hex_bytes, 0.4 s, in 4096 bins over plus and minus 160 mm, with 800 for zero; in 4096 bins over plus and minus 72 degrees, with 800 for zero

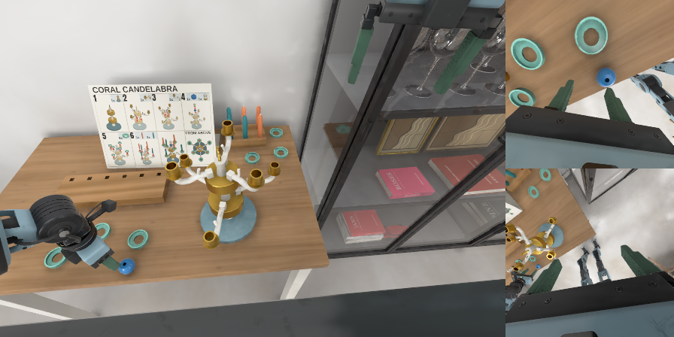R 209 163 315, 1 100 0, 97 -1 -25, 110. L -381 604 215, -1 100 -1, 80 0 -60, 58. Base. Camera 664, 0 75 66, 100 0 0

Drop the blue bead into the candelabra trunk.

80080080080080080000088591A7ED7FA80480079A800800800
